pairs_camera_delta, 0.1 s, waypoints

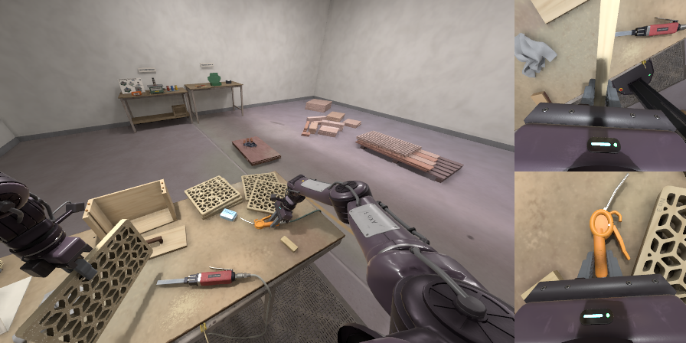R 76 259 866, -49 76 43, -16 -56 81, 23. L -431 254 429, 10 82 56, 99 -3 -15, 18. Base. Camera 730, 0 -82 -57

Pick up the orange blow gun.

R: position x=+0 y=+0 z=+0 rotation rx=+0.0 ry=-0.3 rz=+0.2 grip=-7 | L: position x=+0 y=-1 z=-1 rotation rx=+0.1 ry=-0.1 rz=-0.3 grip=-18 | base forward=+0 left=+0 turn_left=+0.0
